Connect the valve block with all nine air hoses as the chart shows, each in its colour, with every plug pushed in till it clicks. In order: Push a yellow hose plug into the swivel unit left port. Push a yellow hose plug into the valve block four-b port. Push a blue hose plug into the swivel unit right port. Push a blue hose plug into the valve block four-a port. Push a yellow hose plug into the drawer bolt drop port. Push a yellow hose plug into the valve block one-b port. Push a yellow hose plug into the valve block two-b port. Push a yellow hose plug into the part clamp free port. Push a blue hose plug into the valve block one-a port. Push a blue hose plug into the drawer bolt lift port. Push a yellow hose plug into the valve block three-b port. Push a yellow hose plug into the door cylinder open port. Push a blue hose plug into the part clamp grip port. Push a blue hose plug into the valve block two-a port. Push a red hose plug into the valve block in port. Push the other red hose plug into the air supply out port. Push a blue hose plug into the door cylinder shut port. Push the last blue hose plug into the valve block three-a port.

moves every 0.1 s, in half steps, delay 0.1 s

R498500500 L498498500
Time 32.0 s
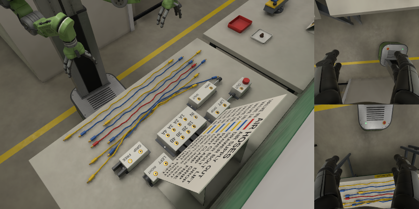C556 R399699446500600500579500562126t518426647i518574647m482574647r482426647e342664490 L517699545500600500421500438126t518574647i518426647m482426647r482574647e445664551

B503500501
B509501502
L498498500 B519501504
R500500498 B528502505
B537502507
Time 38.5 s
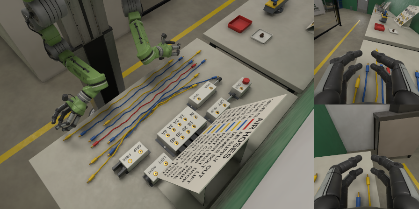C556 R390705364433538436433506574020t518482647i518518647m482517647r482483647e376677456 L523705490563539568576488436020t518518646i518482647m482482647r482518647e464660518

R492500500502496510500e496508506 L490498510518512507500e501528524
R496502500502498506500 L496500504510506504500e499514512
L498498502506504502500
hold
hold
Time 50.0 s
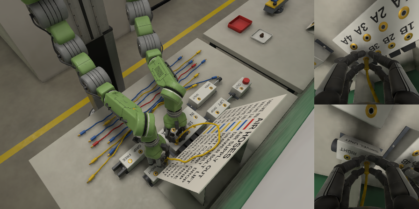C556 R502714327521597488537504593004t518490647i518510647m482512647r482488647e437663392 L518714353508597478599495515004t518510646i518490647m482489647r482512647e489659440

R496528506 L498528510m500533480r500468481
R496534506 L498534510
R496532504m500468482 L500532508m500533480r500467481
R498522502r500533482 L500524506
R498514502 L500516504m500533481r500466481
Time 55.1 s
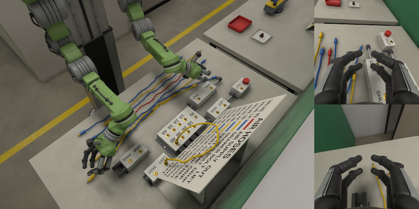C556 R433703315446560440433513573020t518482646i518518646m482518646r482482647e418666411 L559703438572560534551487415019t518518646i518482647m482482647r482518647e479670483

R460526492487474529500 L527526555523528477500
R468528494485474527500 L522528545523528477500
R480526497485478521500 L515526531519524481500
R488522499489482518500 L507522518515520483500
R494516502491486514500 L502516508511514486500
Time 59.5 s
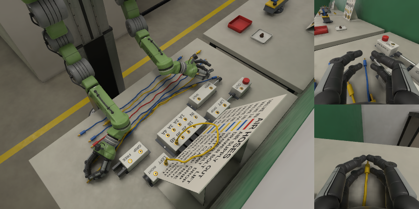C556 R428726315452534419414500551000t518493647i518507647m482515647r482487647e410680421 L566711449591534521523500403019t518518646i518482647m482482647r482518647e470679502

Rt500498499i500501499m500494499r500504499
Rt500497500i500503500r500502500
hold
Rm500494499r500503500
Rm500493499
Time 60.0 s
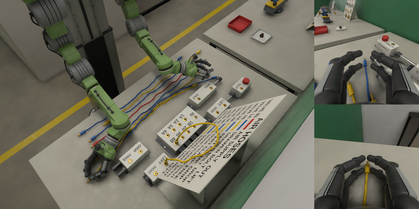C556 R428726315452534419414500551003t518490646i518509646m482515648r482487647e410680421 L566711450591534521523500403019t518518646i518482647m482482647r482518647e470679502

Ri500501500m500492498r500504499
R500492502m500492498r500505499
R500476502m500491497
R500446504500502500500m500491497r500506498
R498422510500506500500m500491497r500507498
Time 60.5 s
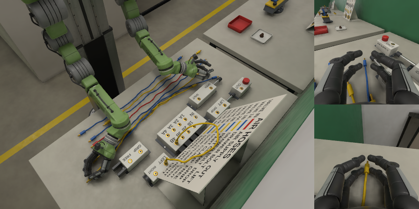C556 R428723315452534419414500551004t518490646i518510646m482513648r482486648e409680422 L566711449591534521523500403019t518518646i518482647m482482647r482518647e470679502

R491412522500514500500r500508497
R481416531500520500500m500490496r500509496
R468440541498526500500r500510496
R456468546500530500500
R450506546500532502500m500489495r500511496
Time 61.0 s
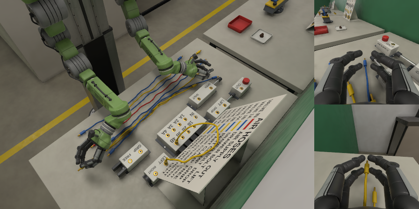C556 R423705323441535427422501563004t518490646i518510646m482512648r482487648e408675424 L566711450591534521523500403019t518518646i518482647m482482647r482518647e470679502

R448538542500532502500
R457564530500526502500r500512496
R469578519500520500500m500488495
R482574509500514500500r500513495
R490558504500508500500
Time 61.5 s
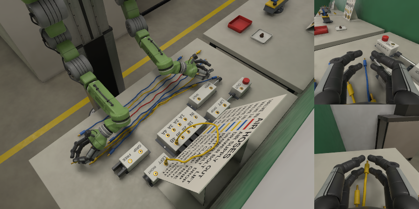C556 R412718331426534442438500578004t518490646i518510646m482512647r482487648e408677424 L566711449591534521523500403019t518518646i518482647m482482647r482518647e470679502

R494536500500504500500m500487494r500514494
R496522502t500498500i500502500m500489494r500512494
R498510502t500492500i500508500m500495495r500506495
R500502502500500498500t500488500i500512500m500501495r500500495
Rm500502496r500498496
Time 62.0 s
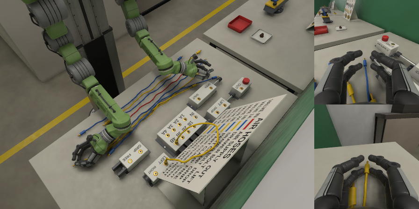C556 R411726331425534444440500580012t518486646i518514646m482513646r482487646e410679421 L566711449591534521523500403019t518518646i518482647m482482647r482518647e469679502

Rm500503498r500497498
Rm500504500r500496500
Rm500505502r500494502
Rm500506503r500494503
Rr500495503
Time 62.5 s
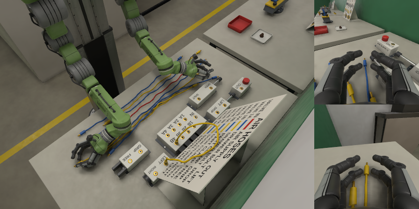C556 R412726331425534444440500580028t518478646i518522646m482518644r482482644e410679421 L566711449591534521523500403019t518518646i518482647m482482647r482518647e470679502

Rm500503502
hold
hold
R500486502
R504468504t500498500i500502500m500502500r500498500
R518448511500494500500t500492500i500508500m500508500r500492500
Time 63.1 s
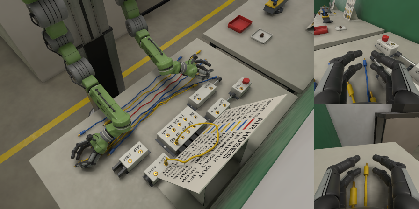C556 R412724331425534444440500580028t518478646i518522646m482522647r482478647e410679421 L566711449591534521523500403019t518518646i518482647m482482647r482518647e470679502

R533438522500486500500i500508500r500492500
R551442530500480500500r500493500e489480527 Le500502500
R562456537500478502500
R570472539500478502500
R572484541500480500500
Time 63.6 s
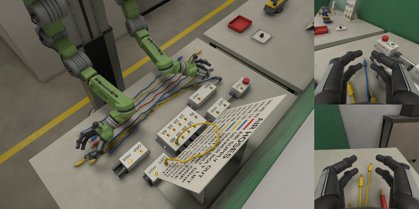C556 R424711337434535434429500571044t518470646i518530646m482530647r482470647e407675427 L566711450591534521523500403019t518518646i518482647m482482647r482518647e470679502

R564492535500482500500
R553500529500486500500
R535504522500492500500
R521506515500496500500
R510504506
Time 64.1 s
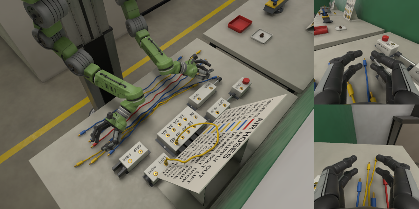C556 R438710344442534426421500561044t518470646i518530646m482530647r482469647e408675429 L566711449591534521523500403019t518518646i518482647m482482647r482518647e470679502

R504502502500498500500
hold
hold
hold
R495502524502488504500t500495500i500505500m500505500r500496500
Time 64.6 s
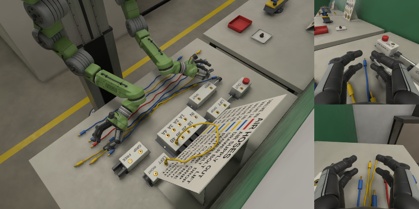C556 R439711344443534425420500560044t518470646i518530646m482530647r482469647e409675429 L566711449591534521523500403019t518518646i518482647m482482647r482518647e470679502

R494504544506476510500t500490500i500510500m500510500r500490500
R494508546507470514500t500488500i500512500m500512500r500488500
R497512530507470512500
R501530516506476510500
R506544506504482508500
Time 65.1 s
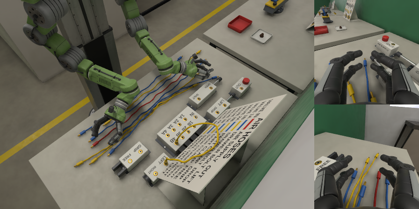C556 R439713352457534416410490542068t518458646i518541646m482542647r482458647e398675436 L565710450591534521523500403019t518518646i518482647m482482647r482518647e469679502

R508548500
R504542498
R500530500
R498520500
R496508494500498500500
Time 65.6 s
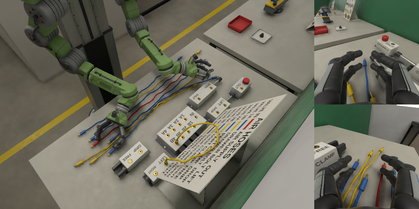C556 R440723352461534414408487537069t518457646i518542646m482542647r482457647e398678436 L566711449591534521523500403019t518518646i518482647m482482647r482518647e470679502

R493504486
R485504473 L498500500
R480504459 L498500500500498500500
R468504446
R459502438 L496498498
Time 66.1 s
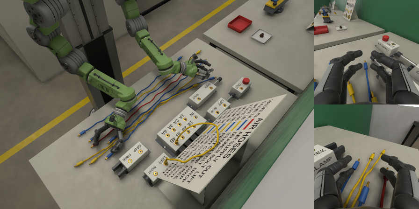C556 R438724346462534414408487536069t518457646i518542646m482543647r482458646e398678436 L566711450591534522523500403019t518518646i518482647m482482647r482518647e470679502

R459502444r500498500 L496498498500498498500
R462504456r500498501
R469504473 L496498500500498500500
R477500483 L496498500500498500500
R488490493 L496498500500498500500
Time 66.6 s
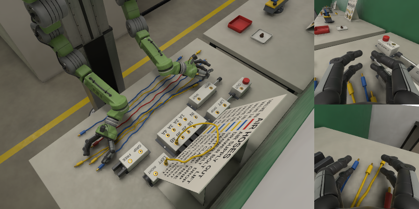C556 R430724334462534414408487536069t518457646i518542646m482543647r482456647e398679436 L565711449591534523525500403019t518518646i518482647m482482647r482518647e470679501

R496476498500502500500t500503500i500497500m500497500r500502500 L498498500500498500500
R504462494498510496500t500509500i500491500m500492500r500509500e500498500 L498498500500498500500e502492496
R507452486496520492500t500512500i500488500m500488500r500511499
R509452472494524490500t500512500i500488500m500488500r500512500 L496500502500498500500
R510462462492526490500t500512500i500488500m500488500r500512500
